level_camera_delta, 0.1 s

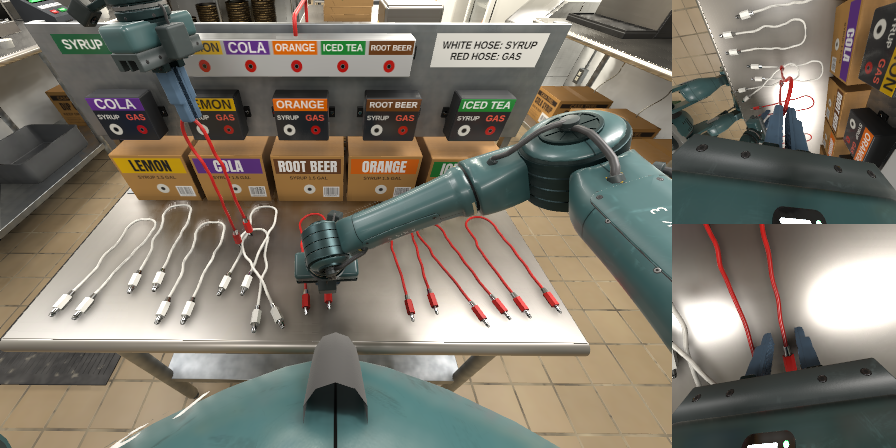R -18 504 326, -1 94 34, 100 -1 5, 30. L -233 188 432, 8 100 -2, 35 -1 94, 5. Base. Head 0 46. Camera 519, 0 72 70, 100 0 0

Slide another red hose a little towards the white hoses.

R500493500500500500500 L500500500500500500501 B500500500 E500500
